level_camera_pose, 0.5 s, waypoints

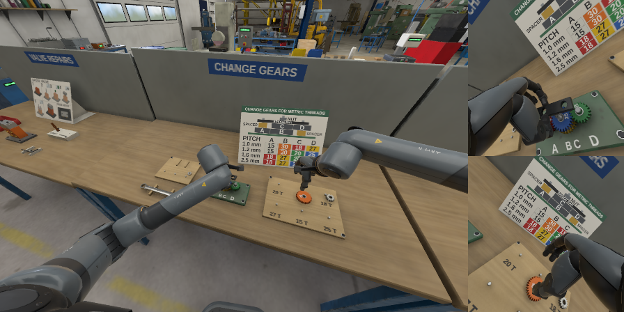R 255 463 384, 0 100 1, 12 -1 99, 60, tips 17 8 124, 27 85 124, 6 84 125, -13 40 66. L -47 511 442, -1 100 -1, -5 -1 -100, 6, tips 16 -30 107, 25 -60 108, 6 -45 64, -13 -42 57. Base. Head 7 42. Camera 601, 0 67 74, 100 0 0
R564616346500600501512499599060t500500500i500500500m500500500r500500500 L488628361499600499495499400006t500500500i500500500m500500500r500500500 B500500500 E500500

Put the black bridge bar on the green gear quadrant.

R565616346500600501512499599060 L491630359499600499495499400000t505483492i499516490r500501500 E501500
